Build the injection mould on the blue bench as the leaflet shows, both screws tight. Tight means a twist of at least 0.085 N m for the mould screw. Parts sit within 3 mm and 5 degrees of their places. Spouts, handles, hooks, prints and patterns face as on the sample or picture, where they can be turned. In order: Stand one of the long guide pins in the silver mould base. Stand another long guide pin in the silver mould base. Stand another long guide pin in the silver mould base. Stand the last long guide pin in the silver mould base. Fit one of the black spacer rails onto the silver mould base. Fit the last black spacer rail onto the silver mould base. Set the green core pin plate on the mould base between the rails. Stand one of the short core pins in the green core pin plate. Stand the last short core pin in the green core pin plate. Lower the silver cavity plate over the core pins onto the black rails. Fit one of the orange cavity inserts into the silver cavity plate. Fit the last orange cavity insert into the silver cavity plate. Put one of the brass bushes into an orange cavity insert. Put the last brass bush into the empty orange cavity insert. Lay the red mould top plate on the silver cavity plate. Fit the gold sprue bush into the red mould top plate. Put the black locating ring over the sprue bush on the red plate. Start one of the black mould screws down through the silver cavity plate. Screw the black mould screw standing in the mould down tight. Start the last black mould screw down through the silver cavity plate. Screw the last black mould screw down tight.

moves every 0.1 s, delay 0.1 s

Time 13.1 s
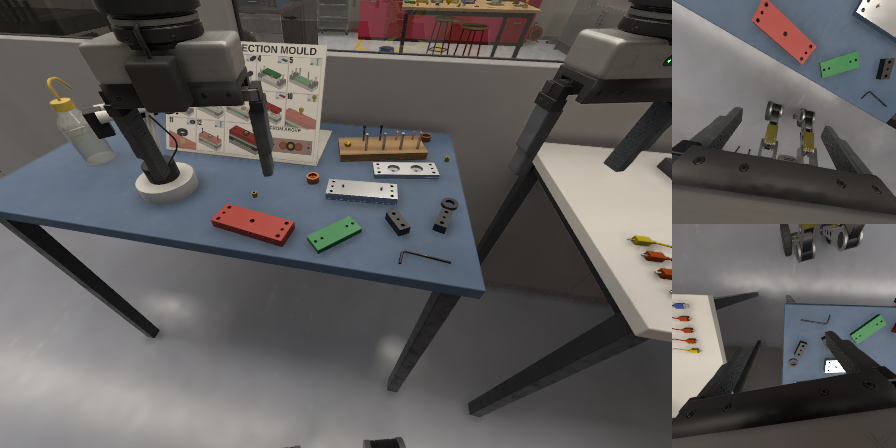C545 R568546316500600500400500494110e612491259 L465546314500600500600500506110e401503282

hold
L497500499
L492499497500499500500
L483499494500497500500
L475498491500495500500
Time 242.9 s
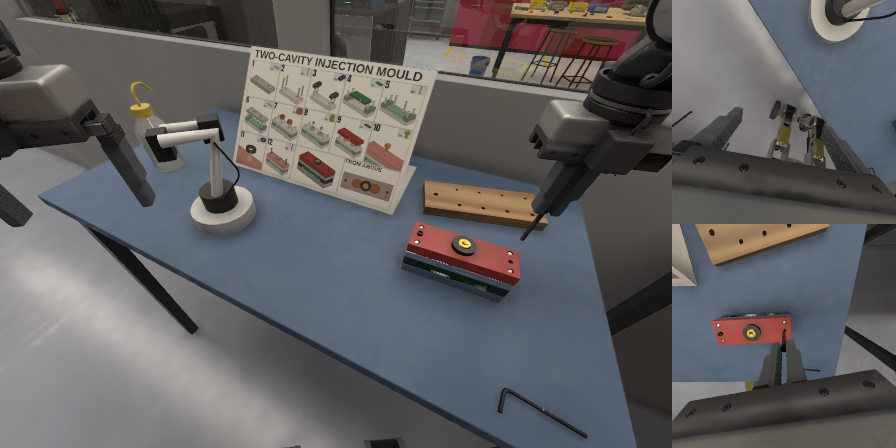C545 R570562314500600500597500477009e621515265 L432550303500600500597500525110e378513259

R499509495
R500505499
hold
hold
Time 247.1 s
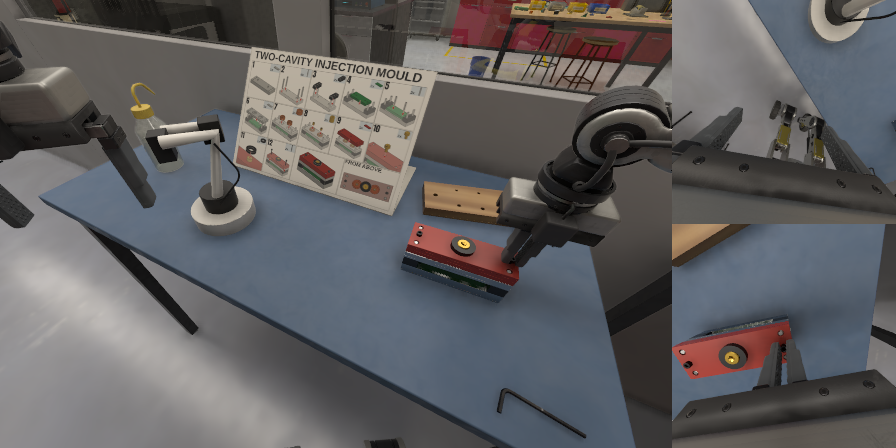C545 R569586312502600502589499455009e623522265 L432551303500600500597500525110e378513259

R499503500501547502500e500500499
R499503500501548502500
R499503500500548502500
R499503500500548502500
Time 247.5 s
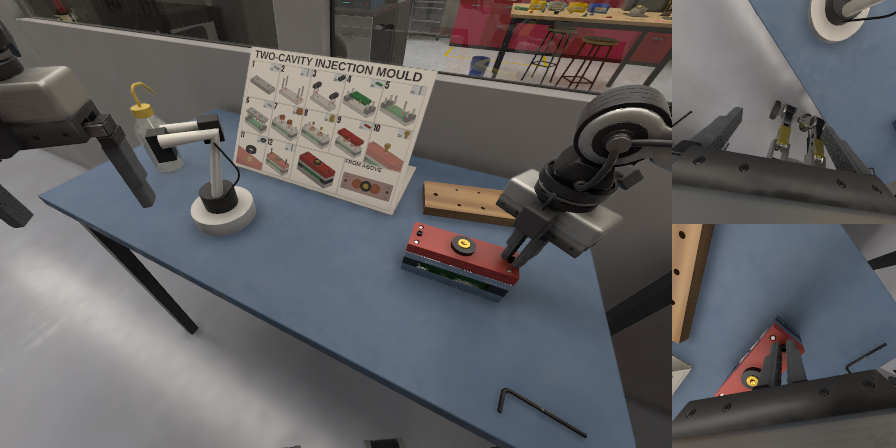C545 R569585312502600502541501409009e623522265 L432551303500600500597500526110e378513259

R499503500501548502500e499498500
R499503501501546501500
R499503501500535501500
R499503501500523501500
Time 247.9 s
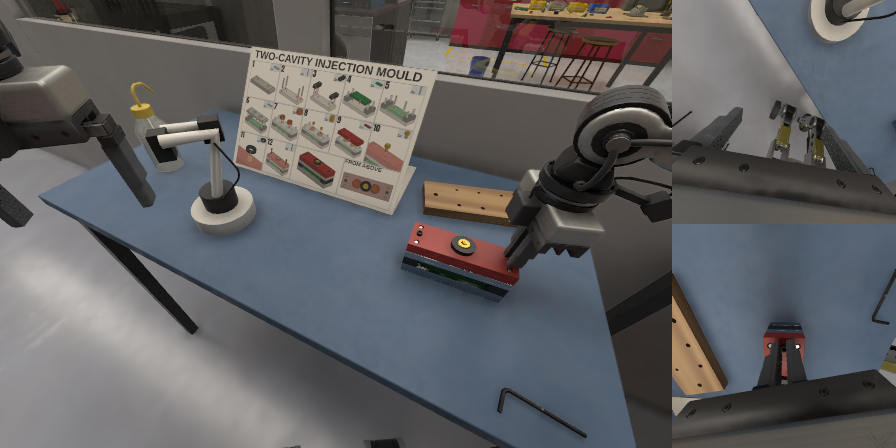C545 R569586312502600502475502403009e623521265 L432550303500600500597500526110e378513259

R499503501501511501500
hold
R499503501500501501500
hold
hold
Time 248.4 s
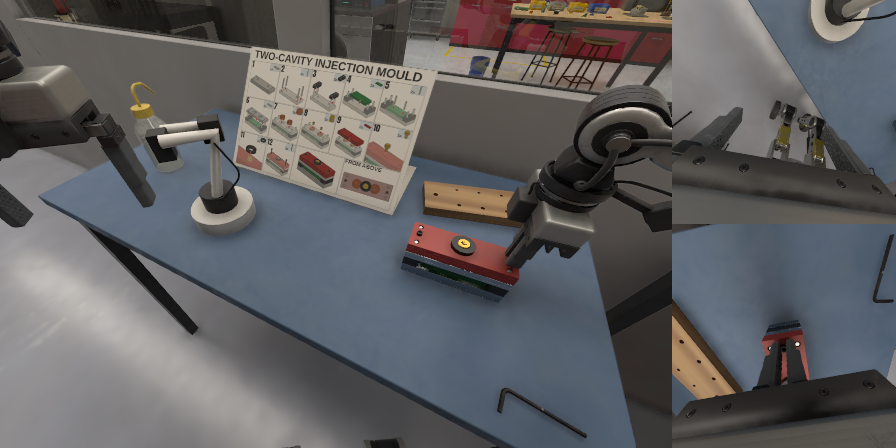C545 R569586312501600502462502408009e623521265 L432550303500600500597500526110e378513259

R499503501500500500510
hold
hold
R500498500499500501500
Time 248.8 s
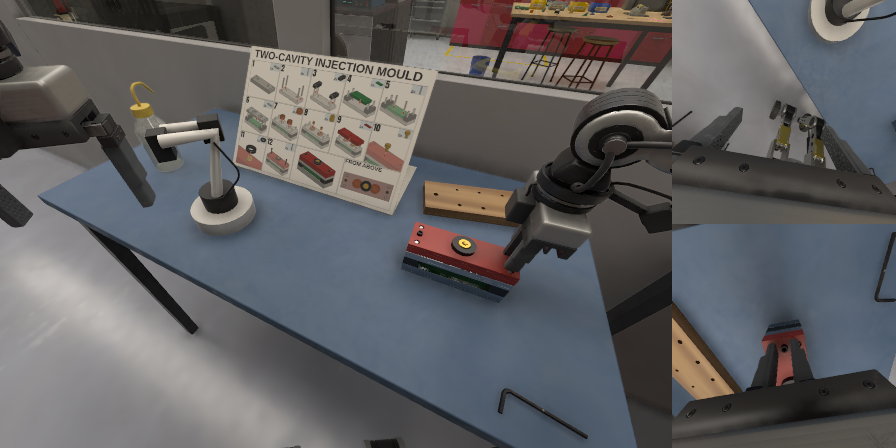C545 R569586312502600501462502408019e622521265 L432550303500600500597500526110e378513259

R500497500498497502500
R500497500499483501500
R500499500500467500500
R500500500500456500500
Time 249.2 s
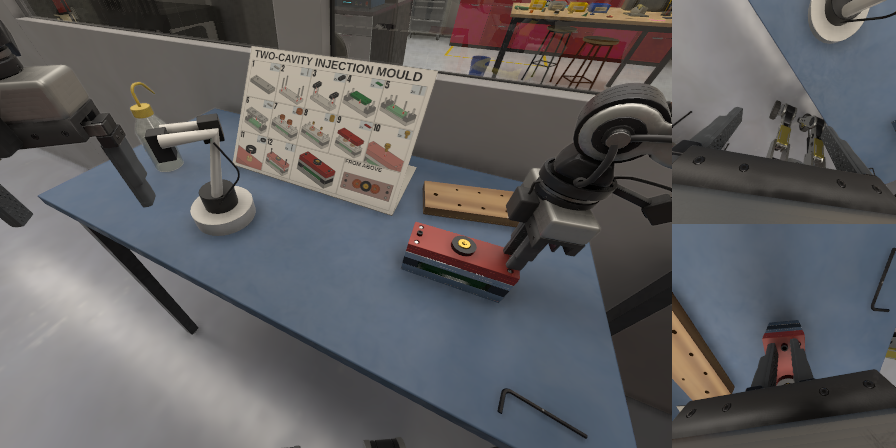C545 R569585312500600500478500402019e623522265 L432550303500600500597500526110e378513259

R500500500500450500500e500499500
R500500500500448500500
R500500500500448500500
R500501500500448500500
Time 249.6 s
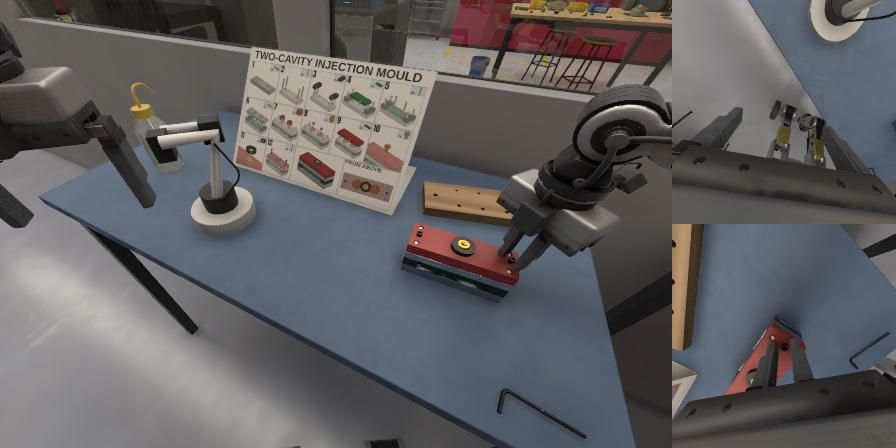C545 R569586312500600500549500413019e623522265 L432551303500600500597500525110e378513259

R500500500500448500500e500498499
R500500500500448500500
R500499500500448500500
R500500500500448500500
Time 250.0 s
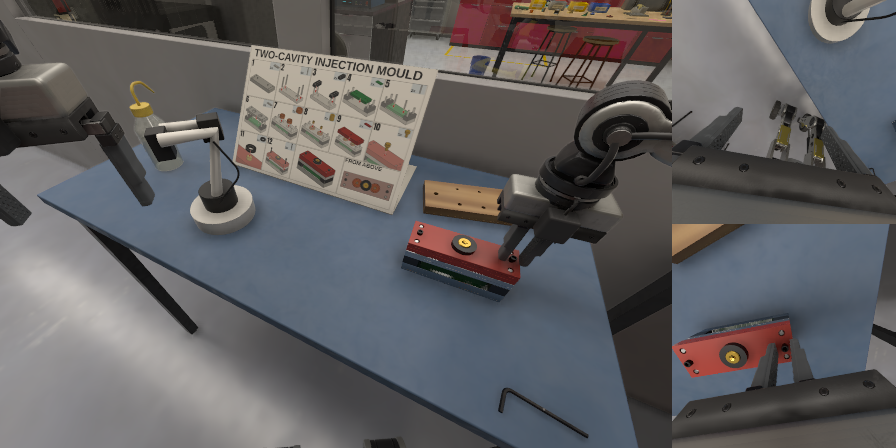C545 R569585312500600500596500471019e623521265 L432550303500600500597500526110e379513259

R500500500500448501500
R500501500500448501500e500497499
R500500500500448500500
R500500500500447500500
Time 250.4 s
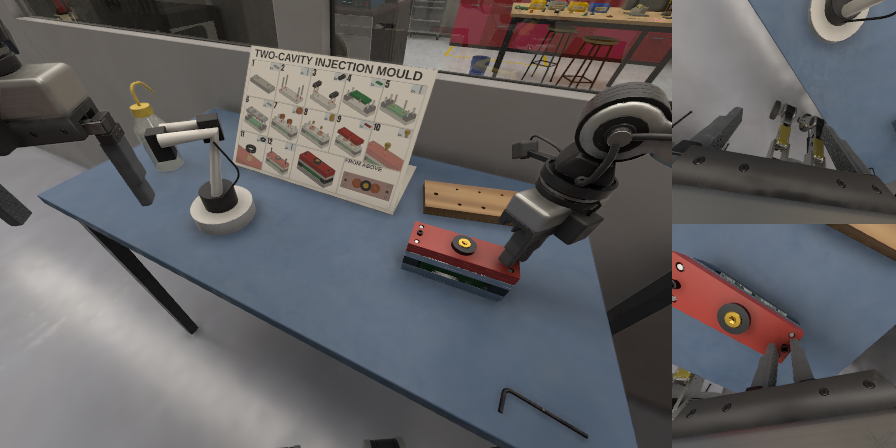C545 R569585312499600500589501545019e623522265 L432550303500600500597500525110e378513259

R500500500500447500500
R500500500500448500500
R500500500500448500500
R500500500500448500500e501499499
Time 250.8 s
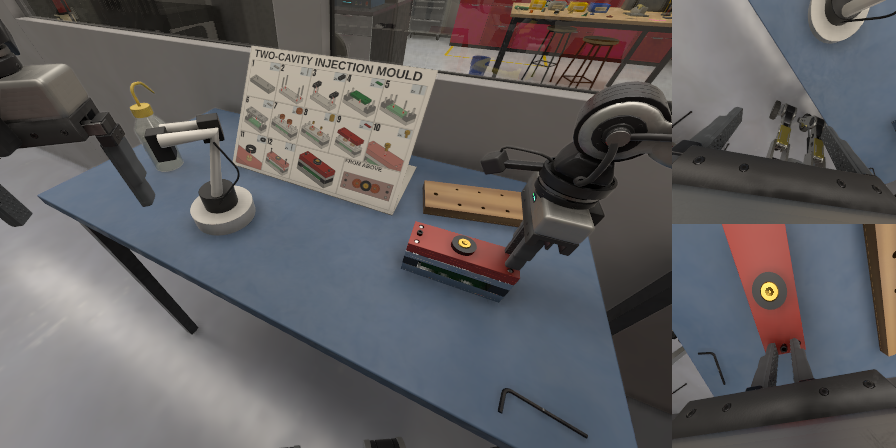C545 R569585312500600499532500595019e623522265 L432550303500600500597500525110e378513259

R500500500500448500500
R500500500500448501500
R500500500500448501500
R500500500500448500500e500499500
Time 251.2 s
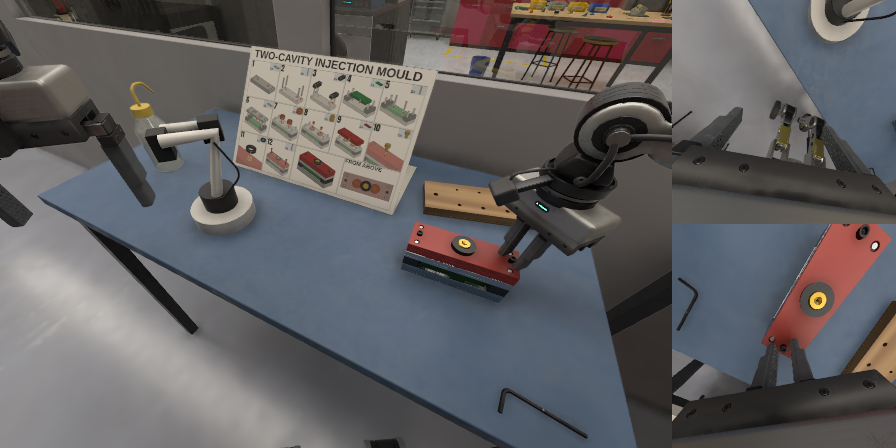C545 R569585312500600500457500590019e623523265 L432550303500600500597500526110e378513259

R500500500500448500500
R500500500500448500500
R500501500500448500500
R500500500500448500500e500498500
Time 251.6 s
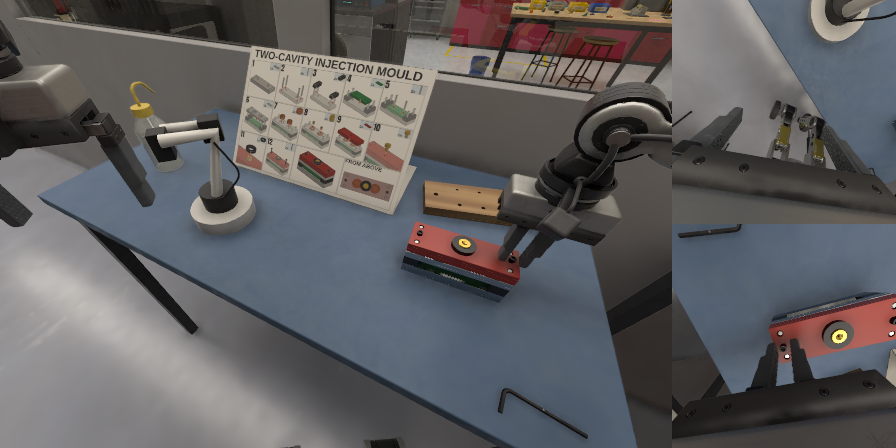C545 R569585312500600500406500535019e623523265 L432550303500600500597500526110e378513259

R500500500500448500500
R500500500500448500500
R500500500500450500500
R500500500500463500500
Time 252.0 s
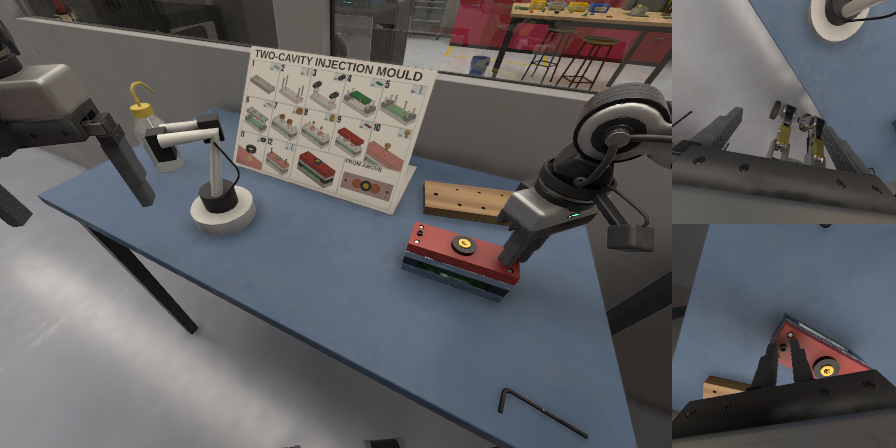C545 R569585312500600500408500460019e623523265 L432550303500600500597500526110e378513259

R500500500500479500500
R500500500500491500500
hold
hold
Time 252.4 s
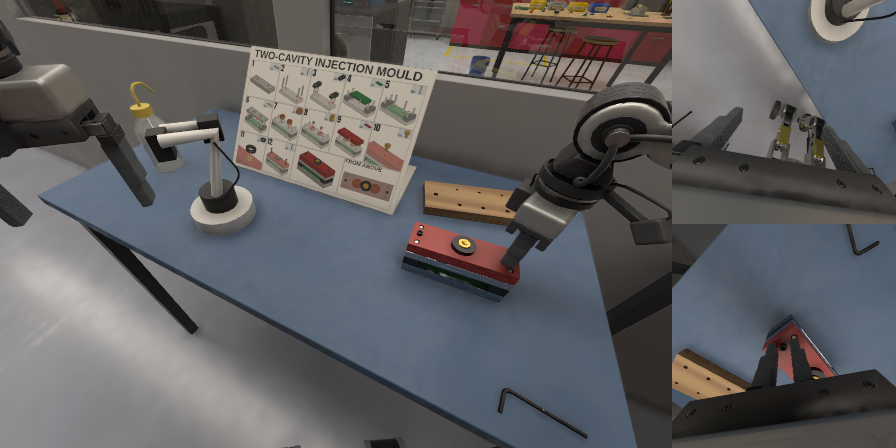C545 R569585312500600500423500436019e623524265 L432550303500600500597500526110e378513259

R500500500500501500481
hold
R500500500
hold
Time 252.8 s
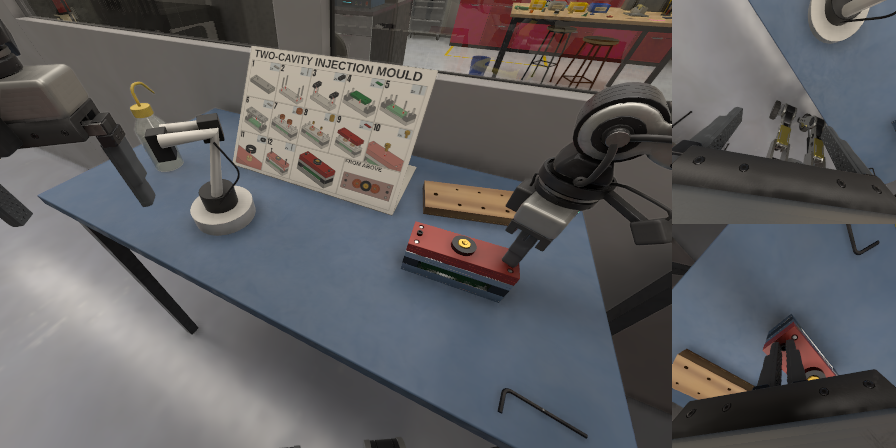C545 R569585312500600500423500436008e623524265 L432550303500600500597500526110e378513259

R500500500500502500500
R500500500500515500500e500498500
R500500500500530500500
R500500500500541500500
R500500500500548500500e500497499
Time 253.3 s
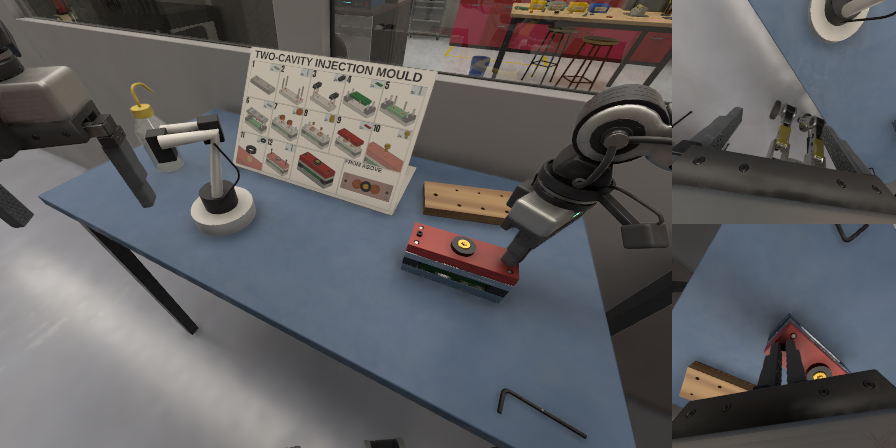C545 R569586312500600500411500455008e623524265 L432551303500600500597500525110e378513259

R500500500500551500500
R500500500500552500500
R500500500500552500500
R499500500500552500500
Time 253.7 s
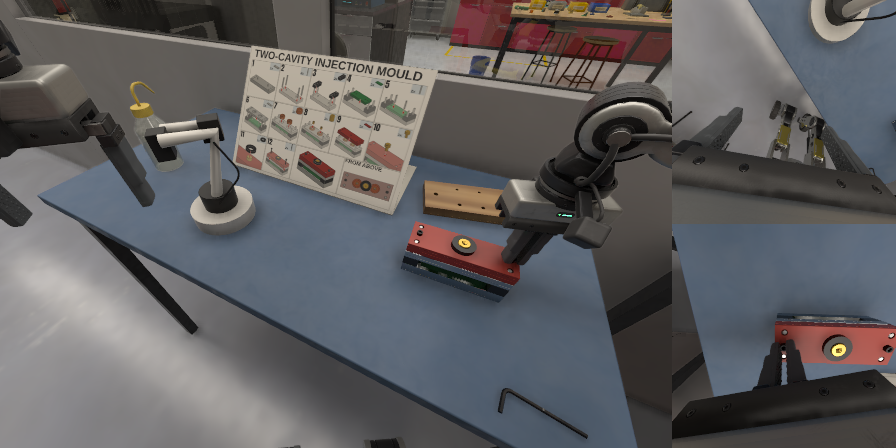C545 R569585312500600500403500526008e623523265 L432550303500600500597500526110e378513259

R499500500500553500500e500498500
R499500500500553500500
R499500500500552500500
R499500500500552500500
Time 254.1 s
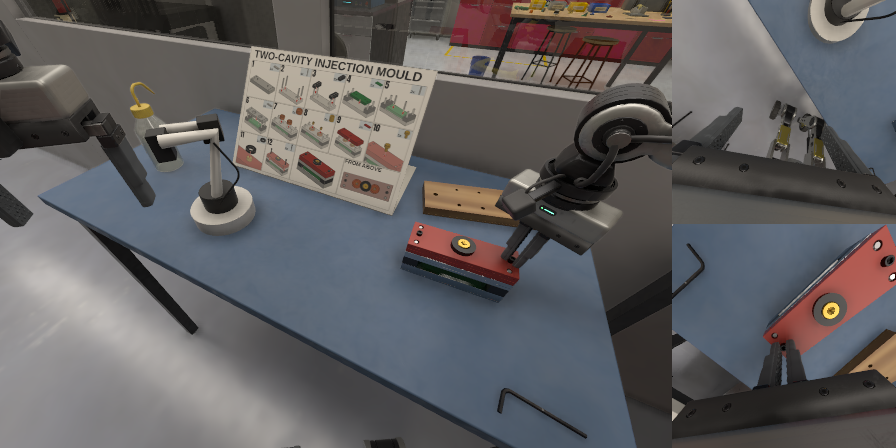C545 R569586312500600500450500586008e623523265 L432550303500600500597500525110e378513259

R499500500500552500500e499498501
R498500501500552500500
R498500501500552500500
R498500501500552500500
